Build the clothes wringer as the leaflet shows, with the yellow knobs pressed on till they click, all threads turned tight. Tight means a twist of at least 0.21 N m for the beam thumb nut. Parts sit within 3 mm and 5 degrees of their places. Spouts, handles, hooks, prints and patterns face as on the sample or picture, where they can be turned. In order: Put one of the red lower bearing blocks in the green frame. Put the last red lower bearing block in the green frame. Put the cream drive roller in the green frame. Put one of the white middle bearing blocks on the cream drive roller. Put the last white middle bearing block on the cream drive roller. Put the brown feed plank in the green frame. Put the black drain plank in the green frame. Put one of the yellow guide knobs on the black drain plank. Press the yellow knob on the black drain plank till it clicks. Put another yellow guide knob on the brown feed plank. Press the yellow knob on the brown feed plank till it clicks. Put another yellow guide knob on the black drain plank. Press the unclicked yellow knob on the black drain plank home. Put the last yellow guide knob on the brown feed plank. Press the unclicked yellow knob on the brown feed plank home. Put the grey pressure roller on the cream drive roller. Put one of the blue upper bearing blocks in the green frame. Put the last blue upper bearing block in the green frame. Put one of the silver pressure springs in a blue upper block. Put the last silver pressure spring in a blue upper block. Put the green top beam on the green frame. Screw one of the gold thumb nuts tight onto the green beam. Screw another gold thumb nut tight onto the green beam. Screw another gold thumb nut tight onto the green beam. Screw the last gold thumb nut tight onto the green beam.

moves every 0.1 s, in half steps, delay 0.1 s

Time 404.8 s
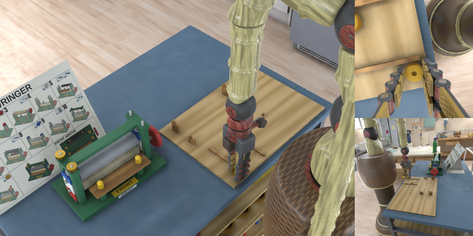C547 R530805486500600500555500417027e540633478

R454430519500482500500
R435432527500470500500
R420436531500458500500
R412442535498450501500
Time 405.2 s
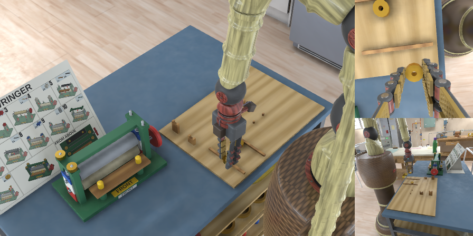C547 R521792490500600500566500424027e542623472

R409444537498444501500
R412446538498440501500
R414444536498436501500
R412444535500436503500
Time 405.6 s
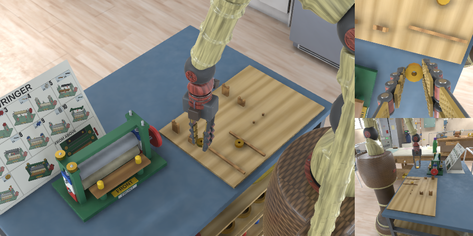C547 R501781498500600500590499457027e539618469

R412444535501436502500
R412446535501436502500
R412446535498438501500
R414446536498442501500
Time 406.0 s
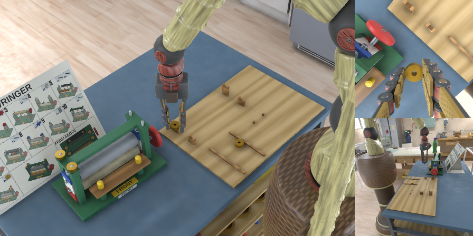C547 R482769505501600500600499503027e535617469

R414446536500448503500
R411448536500454503500
R417462534501464502500
R426488529501476502500
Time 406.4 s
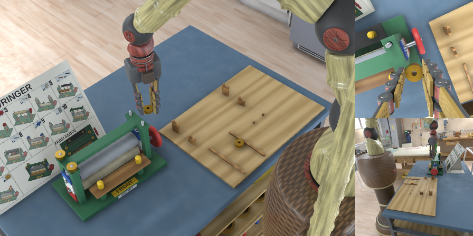C547 R462759513500600499591500541027e528620471

R448512521500488503500
R476526512
R498522504
R506508498
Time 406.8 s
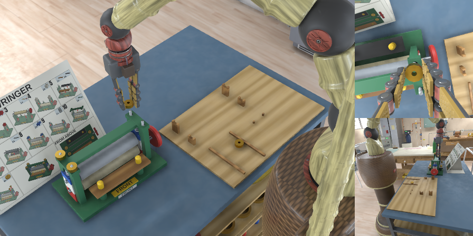C547 R450760518500600499586500552027e521626474

hold
hold
Re494524502
hold
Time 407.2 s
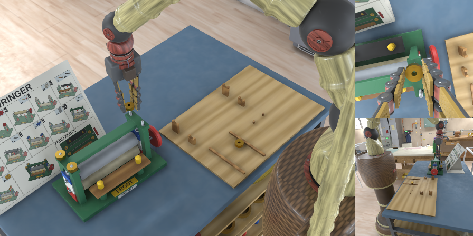C547 R450762517499600499586501551027e521627474

hold
hold
hold
hold
R506496501
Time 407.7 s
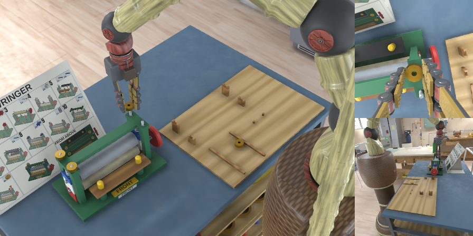C547 R450762517500600499586501551027e521628474

hold
R504494499
hold
hold
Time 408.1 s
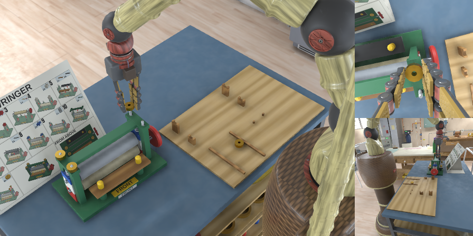C547 R450762517500600499586501551027e521627474

R504500499
R504504499
R504506499
R503506500
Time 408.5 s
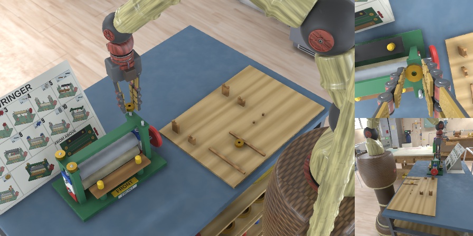C547 R450763517500600499586501551027e521628474

R503504500
R503504500
hold
hold
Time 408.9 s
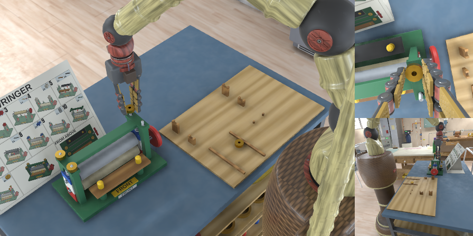C547 R450764517500600499586501551027e520629474

hold
R504500499
R504506499
R504510499
R503508500500508500500
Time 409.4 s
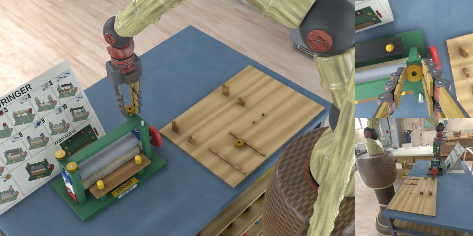C547 R450766517500600499586501551027e520629475

R503502500500548500500
R503498500502590499500
R503498500502612499500
R504498499500616500500
